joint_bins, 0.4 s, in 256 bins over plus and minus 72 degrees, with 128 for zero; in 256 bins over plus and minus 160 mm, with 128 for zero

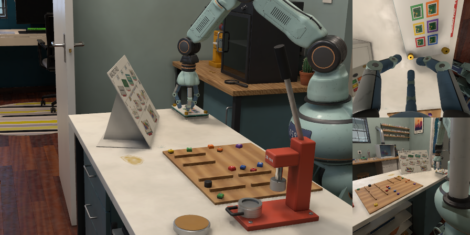R joints 48 43 91 8 40 166, 350 -414 61, 0 0 -100, -76 64 0, 35, tips 0 -33 149, 19 10 146, -19 10 146. Torso joints 285. Base. Camera 1094 1587 590, -32 -91 -26, -95 32 2

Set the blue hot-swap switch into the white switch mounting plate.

115 114 152 127 117 121 50 128 130 127 128 128 128 128 128 128 128 128 128 128
